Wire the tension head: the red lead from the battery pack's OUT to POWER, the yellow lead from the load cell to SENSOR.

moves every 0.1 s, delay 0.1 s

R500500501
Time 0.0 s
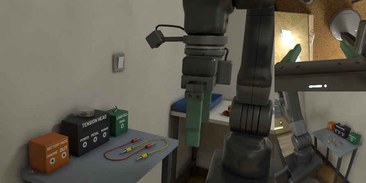C512 R528536356500600500536500593110e581451428

R500502501
R500508501e500509500
R500516502e500518501
R500523502e500523500
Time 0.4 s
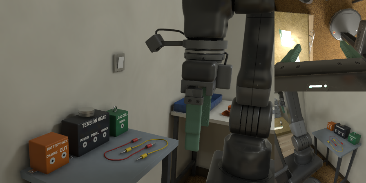C512 R528539356500600500536500593110e580452428

R500526501e499522499
R500525501e499521499
R500521501e500520500
R500519501e500520500
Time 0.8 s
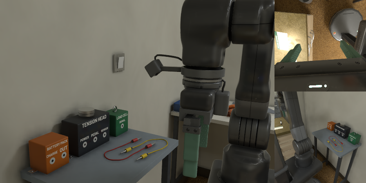C512 R528549356500600500536500593110e580462427

R500518501e500520500
R500515501e501520501
R500508501e501516502
hold
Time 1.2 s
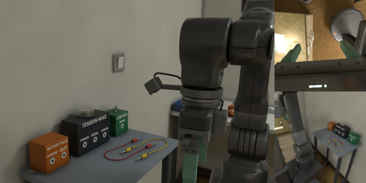C512 R528557356500600500536500593110e580470428

hold
hold
hold
R500501502500500500460
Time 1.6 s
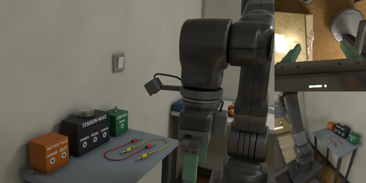C512 R528557356500600500536500593110e581472428

R500501506500502500460
R499502513500505501460
R497504523501508502460
R495506533501512502460
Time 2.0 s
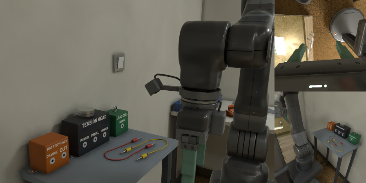C512 R527558360499600500541500591074e581472430

R494508541501515503469
R494509547502517503500
R494510549503518503500
R494510549503519503500
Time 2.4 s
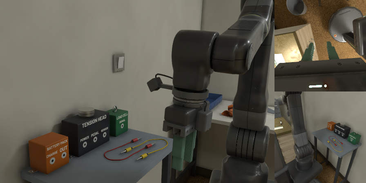C512 R525561378496600503561500579036e585470439

R494509549503519503500
R494509550504518503500
R494510549504518503500
R494510549504518503500
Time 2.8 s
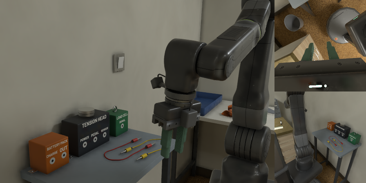C512 R522566399493599510580500559036e589469447

R495509549504518502500
R495509549504518502500
R495510549504518502500
R495510549504518501500
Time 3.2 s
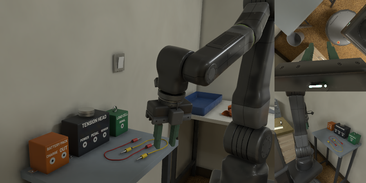C512 R520570420494598516593500536036e593469451

R494509549504519501500
R494509548505519501500
R495510548505518500500
R495510548505518500500
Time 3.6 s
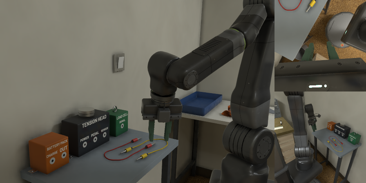C512 R518574441498597523600500508036e594469451

R495509549505518500500
R495509549505518500500
R495510548504518500500
R496510548504518499500
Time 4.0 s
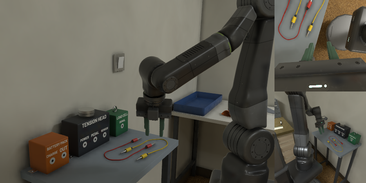C512 R516578461506596528598500481036e588469448

R496509548505518498500
R495509548505518498500
R495510548504518499500
R495510547504518499500
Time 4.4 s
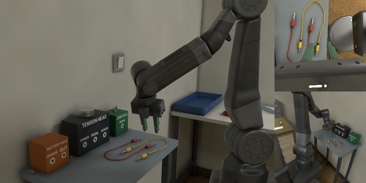C512 R514583482516594531589499455036e576470449

R496508542504516498500
R497507536503514498500
R497505526502510498500
R498503516502506499500
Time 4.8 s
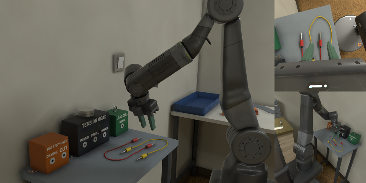C512 R513586499526592529576499436036e564473454

R499501507
hold
hold
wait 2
R501504499
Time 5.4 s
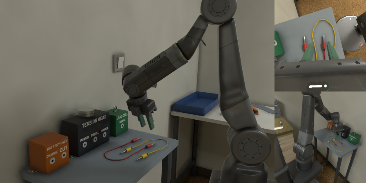C512 R512587502527591530574500433036e560474456

R502510497
R502519495500501500500
R502526493
R501529492500501500500
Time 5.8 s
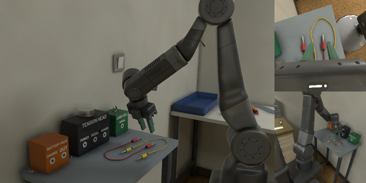C512 R512591501528591530574500433036e557475456

R501528493
R502523496
R502517498
R501511499
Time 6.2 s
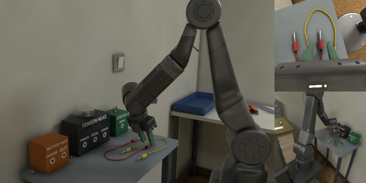C512 R513603498528591530573500432036e549478456

R500507499
hold
R501500500
hold
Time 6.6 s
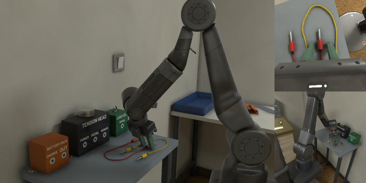C512 R513607498528591530573500432036e546480457

R501500500500501500500
hold
hold
R501500500500500500464
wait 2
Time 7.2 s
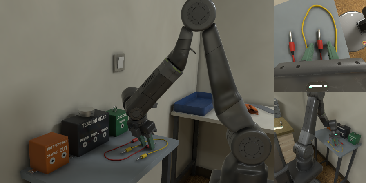C512 R513607498528591530573500431036e546480457

hold
hold
hold
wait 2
R500498498500498500500
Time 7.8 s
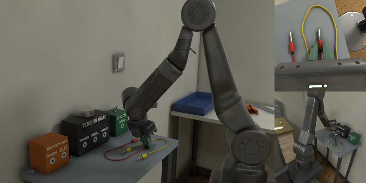C512 R513607498528591530573500431012e546480457

R498495496500495500500
R496489492500491500500
R494485489500488500500
R492482486500485501500
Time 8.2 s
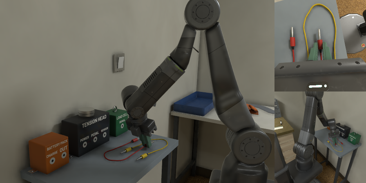C512 R511603495525591532579500439012e548478455

R490481484500483500500
R487483483500482500500
R484487484500482500500
R480492485500482500500
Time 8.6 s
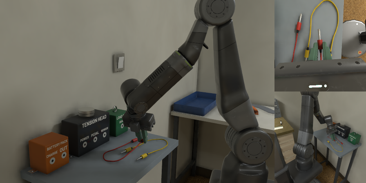C512 R506596488516591538592500461012e556475451

R477496485500482500500
R475499485500481500500
R474500485499481500500
R474501486499482500500
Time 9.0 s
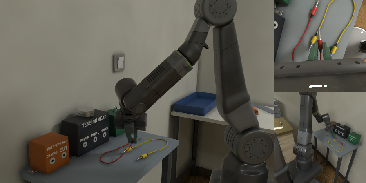C512 R496595482505591541599500488012e556475448

R474501485500482501500
R474500485500482501500
R474500485500482500500
R474500485500482500500
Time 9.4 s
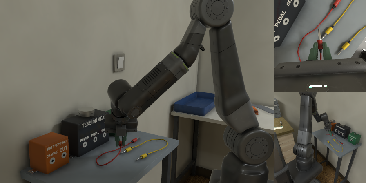C512 R484595475494591541599500515012e552477445

R475500485500482500500
R475500485499481501500
R474500485499481501500
R475500484500482500500
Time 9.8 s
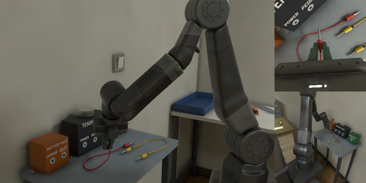C512 R473595469483591537591500541012e549478443

R476500483500482500500
R477502482500482500500
R478503481500482501500
R480503479500482501500
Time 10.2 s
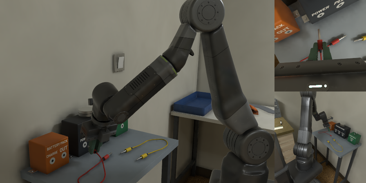C512 R462596461474591532577499564012e545480441

R482503478499482500500
R484504479499483500500
R486503483500486500500
R491502488500490500500
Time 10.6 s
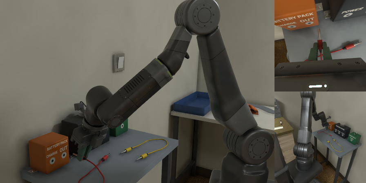C512 R454598452467591524558500582012e541482439

R495501492500494500500
hold
R500499500
hold
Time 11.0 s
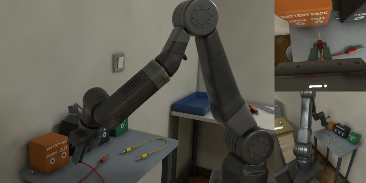C512 R452599449465591521551499586012e540483437

hold
hold
hold
R502498501
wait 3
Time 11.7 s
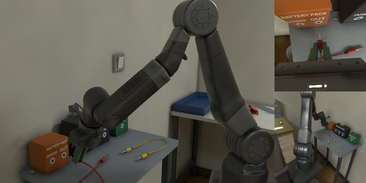C512 R452598449465591521552499586012e540483438

R499499502499499501500
R496499504
R493499506
R491499506
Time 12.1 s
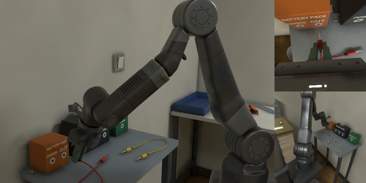C512 R451598450464591520551501586012e540483438

R491499507
R491499507
R491499507
R489499507
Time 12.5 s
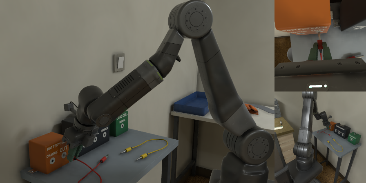C512 R446598453465591520551501586012e537485439

R487498508
R487498508
R486499509
R488499507
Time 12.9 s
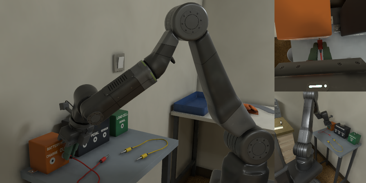C512 R442598455466592520551500586012e534486440

R492499505
hold
hold
R495499503
R498499502
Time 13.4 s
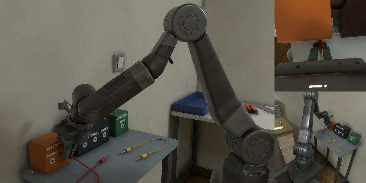C512 R442598455466592520551500586012e533487440

R501499500
R503499499
hold
hold
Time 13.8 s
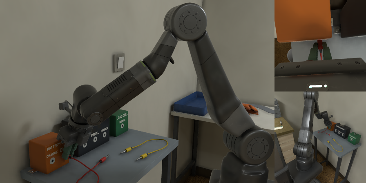C512 R442598455465591520551500586012e533486440

R503499500500499500520
hold
hold
hold
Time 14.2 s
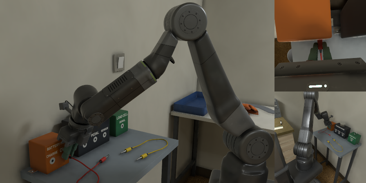C512 R442598455464591520550501586012e534486440

hold
hold
R501499500
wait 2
R504495499500502500504
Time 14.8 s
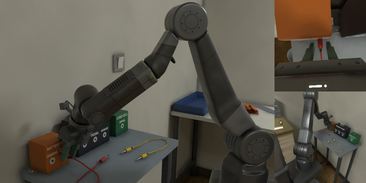C512 R442598455464591520550500587032e534486440

R508491498500504500500
R513485497500508500500
R517482498500511500500
R518483499500514500500
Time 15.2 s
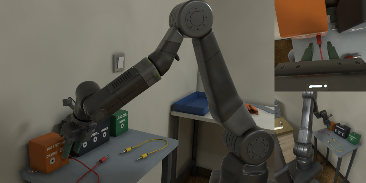C512 R446594454466591523557500582036e537484439

R517487501500517500500
R514494504500518499500
R512499507500518499500
R511502507500518500500
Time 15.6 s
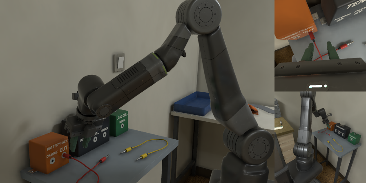C512 R452590455474591531576500565036e542482439

R511502507500518500500
R511501507500518500500
R510501507500518500500
R511502507500518500500
